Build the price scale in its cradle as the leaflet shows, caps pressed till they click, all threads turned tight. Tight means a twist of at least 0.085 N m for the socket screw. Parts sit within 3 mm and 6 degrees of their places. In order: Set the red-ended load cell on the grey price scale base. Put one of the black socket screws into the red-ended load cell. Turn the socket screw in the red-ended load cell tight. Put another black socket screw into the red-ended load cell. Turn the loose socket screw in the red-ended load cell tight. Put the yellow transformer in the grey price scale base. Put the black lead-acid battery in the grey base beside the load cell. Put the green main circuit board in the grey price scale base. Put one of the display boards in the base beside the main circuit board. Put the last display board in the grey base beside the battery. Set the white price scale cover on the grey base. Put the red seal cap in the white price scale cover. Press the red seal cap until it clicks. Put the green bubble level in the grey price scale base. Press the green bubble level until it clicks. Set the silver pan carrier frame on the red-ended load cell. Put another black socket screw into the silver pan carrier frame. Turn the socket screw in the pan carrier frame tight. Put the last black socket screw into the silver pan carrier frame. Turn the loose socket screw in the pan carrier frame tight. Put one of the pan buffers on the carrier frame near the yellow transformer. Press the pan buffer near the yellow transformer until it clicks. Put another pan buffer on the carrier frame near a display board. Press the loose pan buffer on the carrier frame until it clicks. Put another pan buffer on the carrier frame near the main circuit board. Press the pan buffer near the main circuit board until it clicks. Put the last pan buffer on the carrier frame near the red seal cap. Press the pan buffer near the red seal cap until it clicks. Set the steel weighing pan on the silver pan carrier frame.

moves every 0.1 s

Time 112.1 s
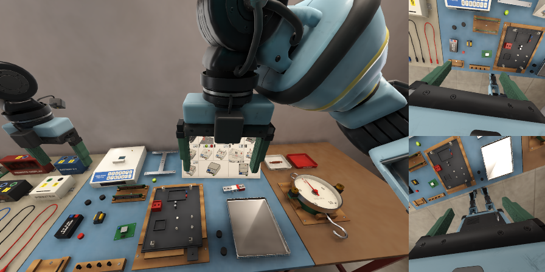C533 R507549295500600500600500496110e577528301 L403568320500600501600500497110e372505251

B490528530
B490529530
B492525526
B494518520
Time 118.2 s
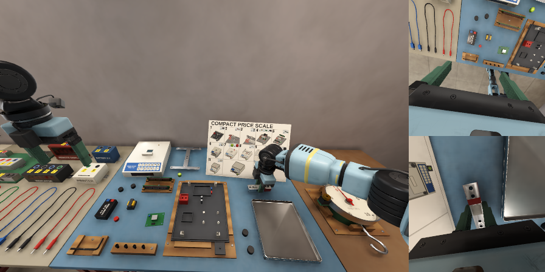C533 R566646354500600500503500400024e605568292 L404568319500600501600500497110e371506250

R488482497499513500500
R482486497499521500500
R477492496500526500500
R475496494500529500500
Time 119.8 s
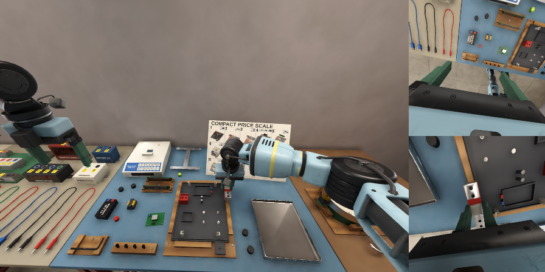C533 R525636346500600500400500505024e585566301 L404568320500600501600500497110e371506250

R474495495500531501500
R475495494500531500500
R475496494500530500500
R474496495500530500500
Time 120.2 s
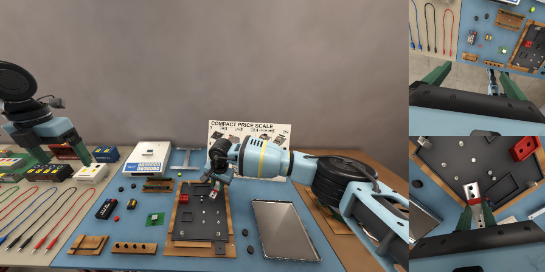C533 R513633344499600500416499554024e578566303 L404568320500600501600500497110e371506250

R474495495499531500500
R475495495499530500500
R475495495500530500500
R474495495500531500500
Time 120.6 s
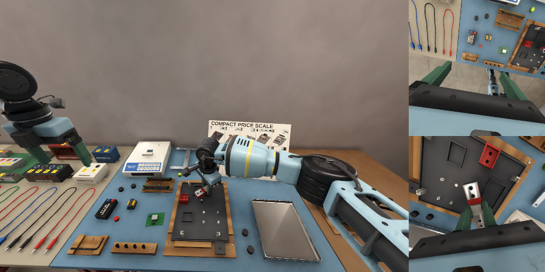C533 R501631341500600500448500585024e569567304 L404568320500600501600500497110e371506250

R474495495500531500500
R475495495500530500500
R476496495500528500500
R481502496500523500500
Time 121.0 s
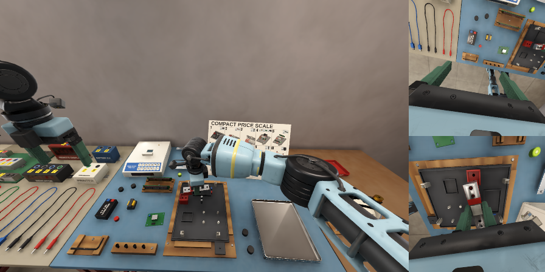C533 R491630339500600500489500599024e559567304 L404568320500600501600500497110e371506250

R486510497500517500500
R492515499500510500500
R496515499500505501500
R500510500
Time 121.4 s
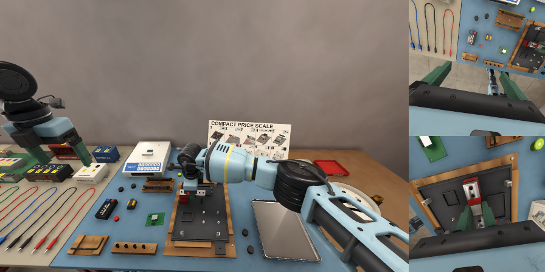C533 R488636339499600500503500600024e555570303 L404568320500600501600500497110e371506250

hold
hold
hold
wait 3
R500500499500500499500
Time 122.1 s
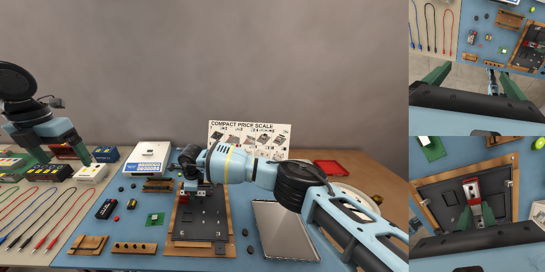C533 R488636339499600500503500600024e555571303 L404568320500600501600500497110e371506250

R500501499
R500503499
R500505500
R500506500
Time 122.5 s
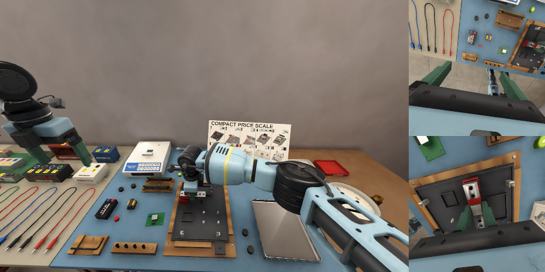C533 R488638339500600500503500600024e555572303 L404568320500600501600500497110e371506250

R500505500
R500504500
hold
hold
R500502500
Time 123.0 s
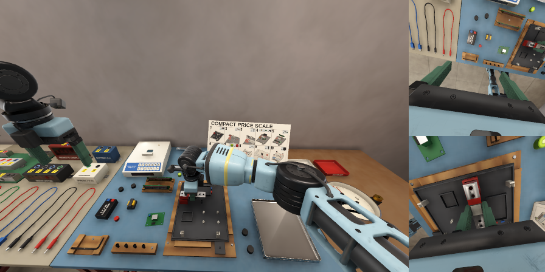C533 R488638339499600501503499600024e555572303 L403568320500600501600500497110e371506250

R500500500
R500500499500499500500
hold
R500501498
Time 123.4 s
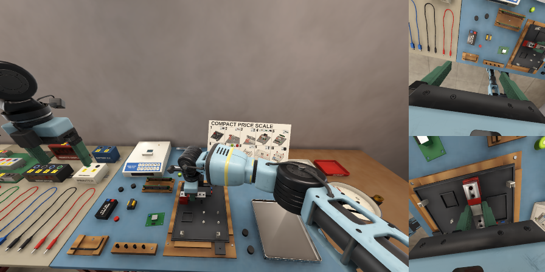C533 R488638338499600501502500600024e555572303 L404568320500600501600500497110e371506250

hold
hold
R500501499499500500500
hold
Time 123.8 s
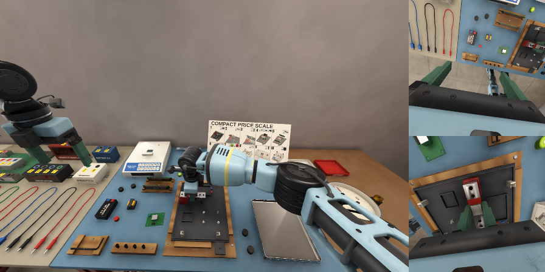C533 R488639338499600500502500600024e555572303 L404568320500600501600500497110e371506250

R500501500
R500501500
hold
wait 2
L499500499
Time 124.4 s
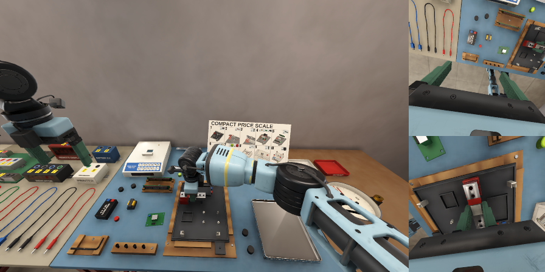C533 R488639338499600500502500600024e555572303 L404568320500600501600500497110e371506250

L496501498500499500500
L492501495500497500500
L488502493500496500500
L485504490500495500500
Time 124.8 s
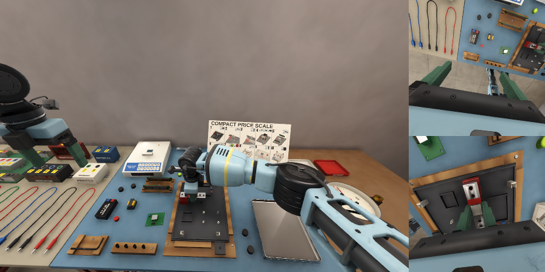C533 R488639338499600500502500600024e555572303 L400569318500600501600500501110e369507247

L484505488499494499500
L482506486499493499500
L482509484499492499500e488514482
L483512483499492498500
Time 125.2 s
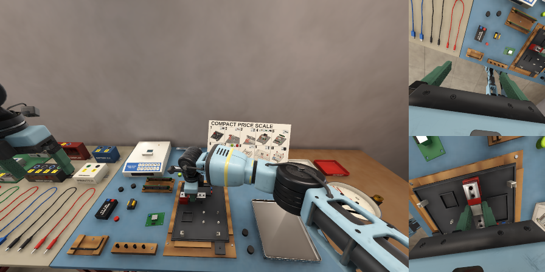C533 R488639338499600500502500600024e555572303 L393572312502600500599498511110e364513240

L484514482498493498500
L488517482498493498500
L492520483498494497500e487529486
L497522484498495496500e488533489
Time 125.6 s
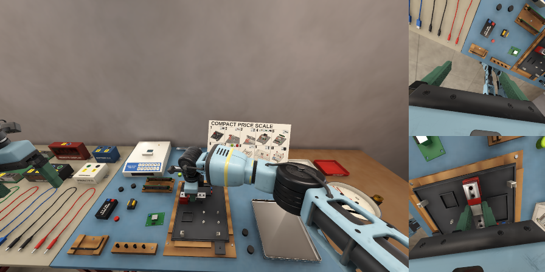C533 R488639339499600500502500600024e555572303 L388579304506600498597494522110e358524233

L503523486497496496500e489537493
L509524489497497497500e491539499
L513523492498499497500e494537502
L517522494498501497500e497535507
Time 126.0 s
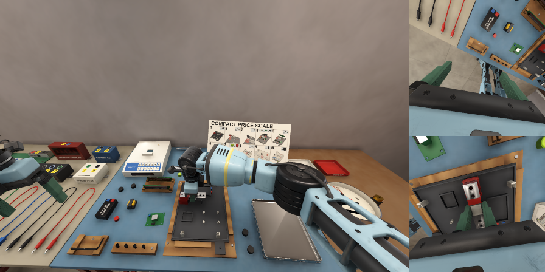C533 R488639339499600500502500600024e555572303 L391589299512599495596490526110e354540231

L522520497498502498500
L525517500499503499500e501536517
L528515502499505499500e503533521
L529512504500506500500e505527524
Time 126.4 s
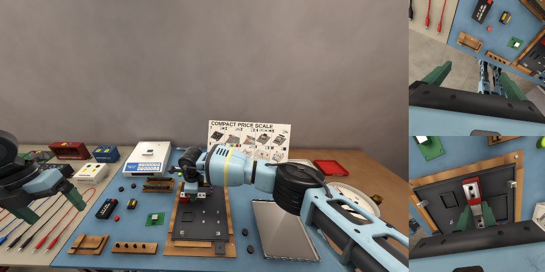C533 R488639339499600500502500600024e555573303 L401598299514599492597488521110e354555239

L529508505501507502500e507522527
L529506504501507502500e508519527
L527502505502507502500e509513526
L526502505503507503500e510511526
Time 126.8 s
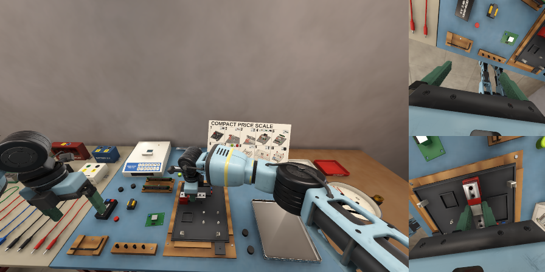C533 R488639338499600500502500600024e555572303 L414600301510599493599491511110e357563250

L523500505504506504500e510507524
L520499504503506504500e510505522
L517498504503505503500e510502520
L515498503503504503500e508501517
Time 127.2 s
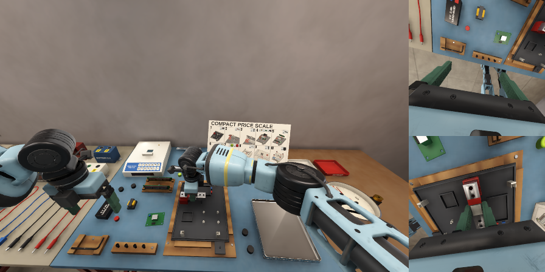C533 R488639339499600500502500600024e555572303 L423600304503600497600497502110e362566260

L512498502502504502500e507500514
L508498502502503502500e505499510
L505499501
L503500500500501501500
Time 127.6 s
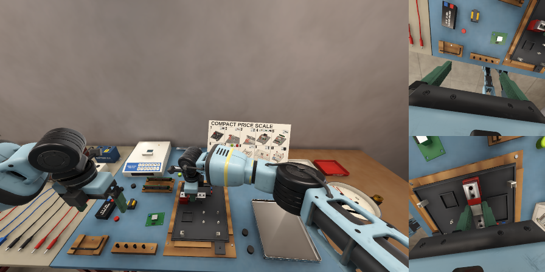C533 R488639339499600500502500600024e555572303 L426599304500600500600500498110e364566265

hold
hold
hold
R499502500 L502504499500496499460
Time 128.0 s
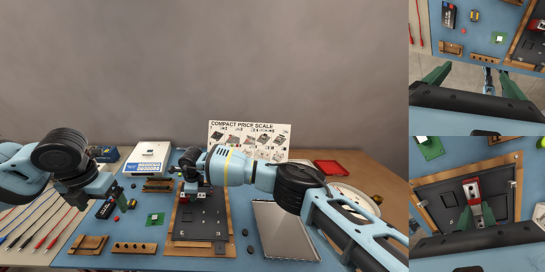C533 R488639339499600500502500600024e555572303 L427599304500600500600500497110e364566265

R499504500500500500510 L506509498500491500460
R500503500500500500509 L511517496500484500460
R500501500 L515524495500478500460
R500493501 L518528495500474500460
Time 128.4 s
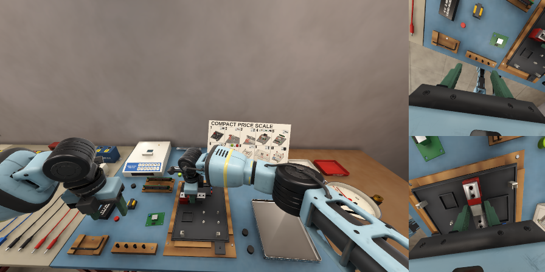C533 R488640338499600500502500600033e555573303 L431606303500600500598500520059e366570267

R501483500 L520530494500473500460
R505472498 L520531493500472500500
R512466496 L520531493500471500500
R526469493 L520530494500471500500
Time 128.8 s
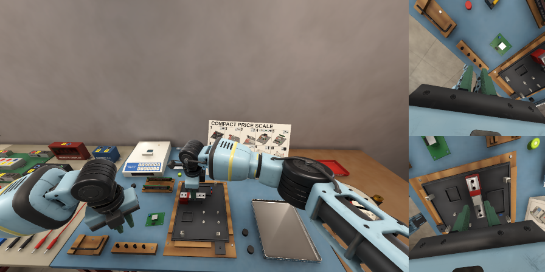C533 R490629338499600500502500600033e559568304 L440619300500600500581500558019e371578269

R538476489 L520531494500472500500
R545481488 L517530495501476500500
R548484487e549489494 L513528496501482500500
R548485486 L507523498500489500500
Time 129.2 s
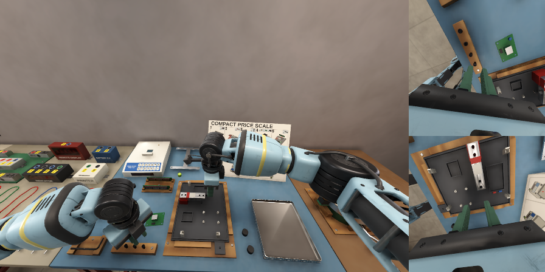C533 R508620333499600500502500600033e579563303 L447633298500600500556500583019e376588270

R548486485 L503517499500495500500
R549486485 L501510500
R550485486 L500503500
R549485487
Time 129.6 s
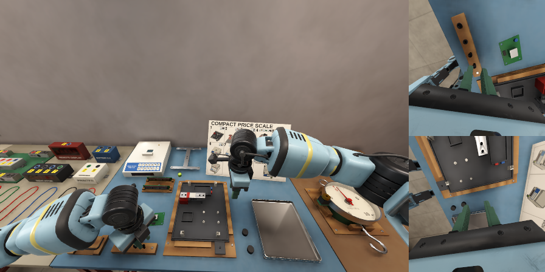C533 R529614326499600501502499600033e600560296 L448638298500600500552500585019e377590269

R549485486
R548485486
R548485486500500499500
R548485486
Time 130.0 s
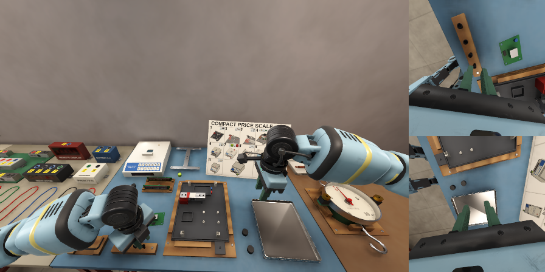C533 R551607320499600501502499600033e618556284 L448638298500600500552500585019e377590269

R546487487e532490467
R538495489e526493470
R528503492
R516511495
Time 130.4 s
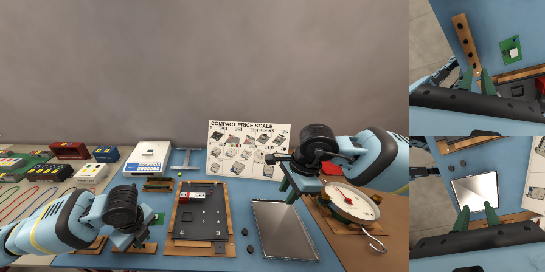C533 R567605316499600501502499600033e630554272 L448638299500600500552500585019e376590270

R507515498
R502510500
hold
R500500501
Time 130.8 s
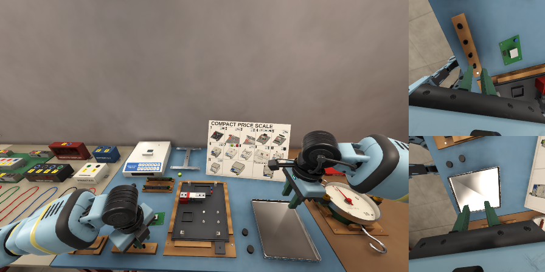C533 R569609315500600500502500600033e631556270 L448638299500600500552500585019e377590269

hold
hold
hold
L499505498
L497510496
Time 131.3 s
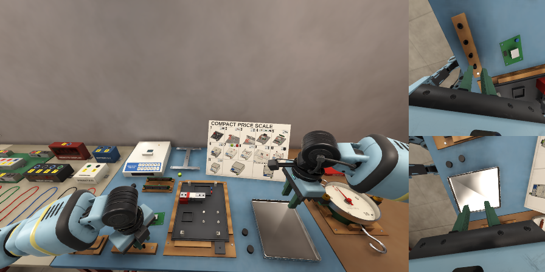C533 R569609315500600500502500600033e631556270 L447639298500600500552500585019e376590269

L497513496
L499512498
L500508499
hold
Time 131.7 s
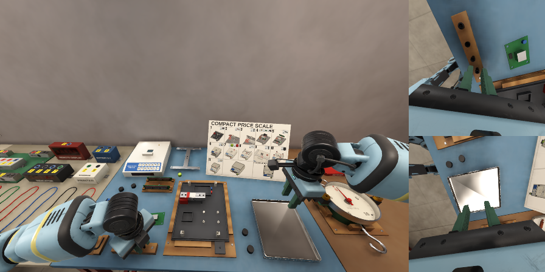C533 R569609315500600500502500600033e631556270 L447643297500600500552500585019e376592267

hold
L500500500500500500481
hold
hold
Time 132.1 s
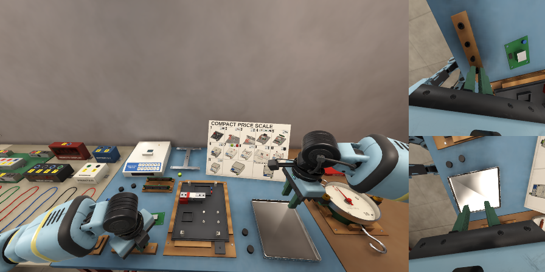C533 R569609315500600500502500600033e631556270 L447643297500600500552500585008e376592267

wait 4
L500500501
L501500501
hold
hold
hold
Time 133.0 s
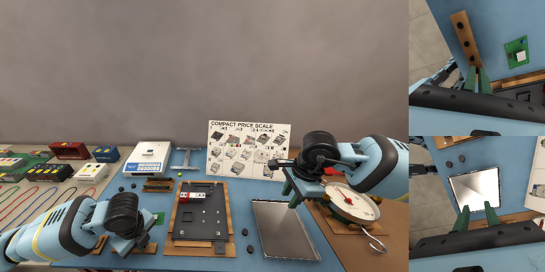C533 R569609315500600500502500600033e631556270 L447643297500600500552500585008e376592267

L500492500e498494504
L500484501
L502475505500498500500
L507471511500496500500
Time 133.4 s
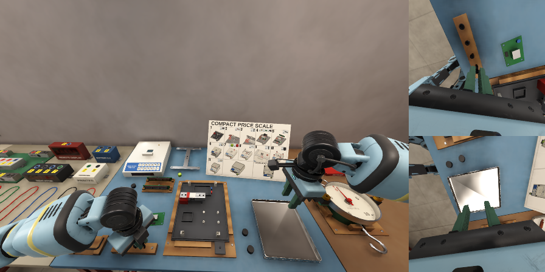C533 R569608315500600500502500600033e631556270 L447637298500600500551500586008e376589269

L515474522500493500500
L521482533500489500500
L526486540500486500500e530496534
L527487541500486500500e530489535
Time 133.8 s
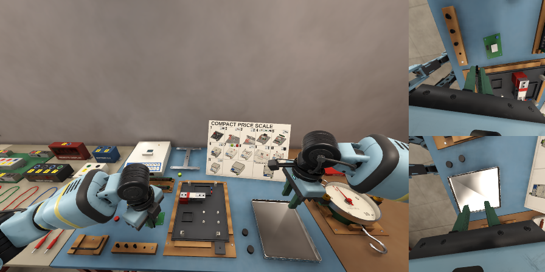C533 R569608315500600500502500600033e631556270 L456627311500600500538500593008e386588281

L527487542500485500500e533490531
L527488542500485500500e535493526
L527488541501486500500
L526490540501486500500
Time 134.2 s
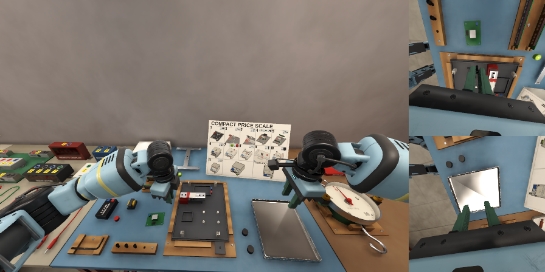C533 R569608315500600500502500600033e631556270 L466623327500600499519501598008e401585294

L522497534501489500500
L516506525500492500500
L509512514501495500500
L503514506
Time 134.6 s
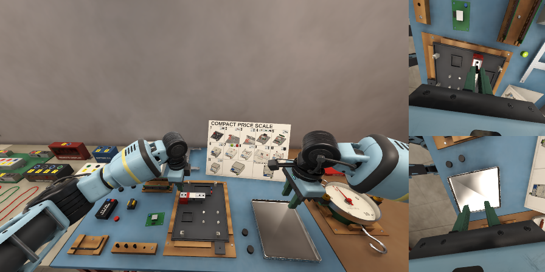C533 R569609315500600500502500600033e631556270 L475623340500600500503500600008e411584299

L500510501
L500504500500500500500
hold
hold
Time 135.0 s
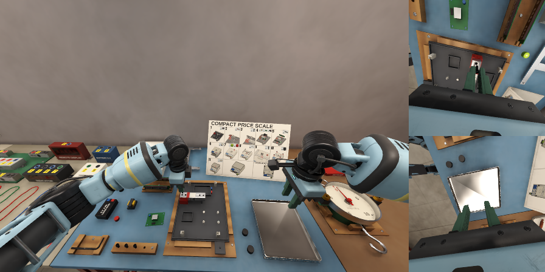C533 R569608315500600500502500600033e631556270 L475626340500600500503500600008e412585298

hold
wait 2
L499501499500499500500
L498501498
L498503498
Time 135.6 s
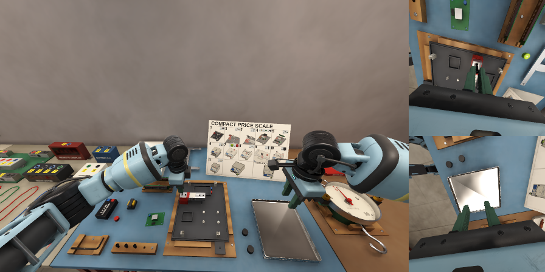C533 R569609315500600500502500600033e631556270 L474626340500600500502500600008e411585298

L499506499
L500508500
L500506500
L500503500
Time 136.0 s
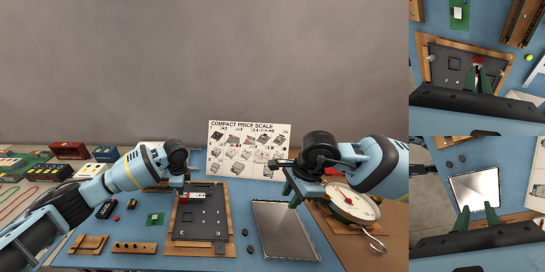C533 R569609315500600500502500600033e631556270 L474629340500600500502500600008e411587297

hold
hold
L500505500
L500509500
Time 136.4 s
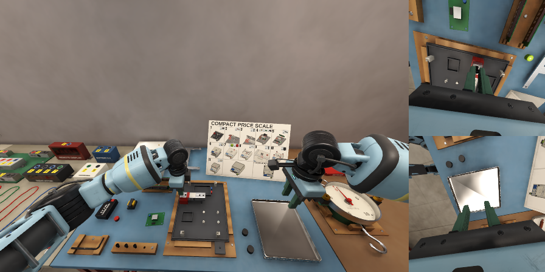C533 R569608315500600500502500600033e631556270 L474630340500600500502500600008e411587297

L501511500
L501509501
L500506500
hold
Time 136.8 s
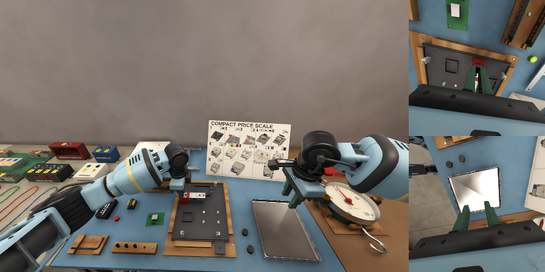C533 R569608315500600500502500600033e631556270 L474633340500600500502500600008e411589296

hold
L500501500500523500504e497493503
L500501500500546500500
L500501500500556500500
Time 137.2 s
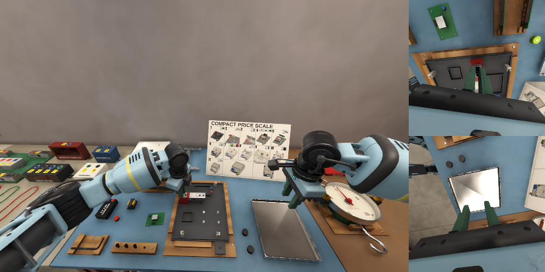C533 R569609315500600500502500600033e631556270 L474633340500600500534500594008e411586297

R500500500 L500501500500557500500
L500501500500556500500
L500501500500556500500e496489504
L500501500500556500500
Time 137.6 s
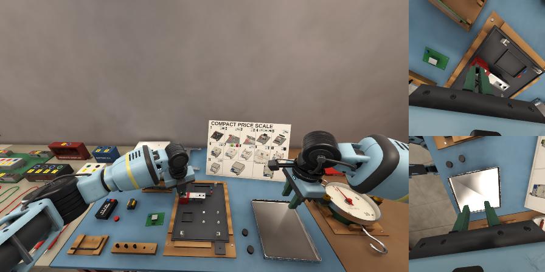C533 R569609315500600500502500600033e631556270 L474633340500600501596500527008e409582299

L500501499500556500500
L500502499500556500500
L499502499499556500500e499490502
L499502499499556500500
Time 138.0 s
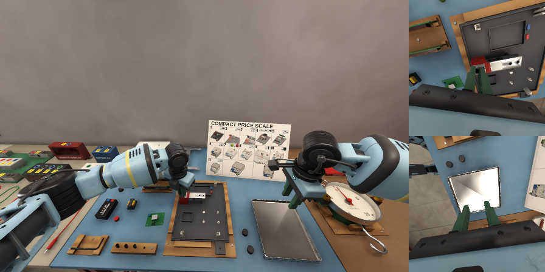C533 R569608315500600500502500600033e631556270 L474633340500600500584500446008e408578300

L499502499500556500500
L499502499500556500500
L499502500500557500500
L499502500500556500500e500492503
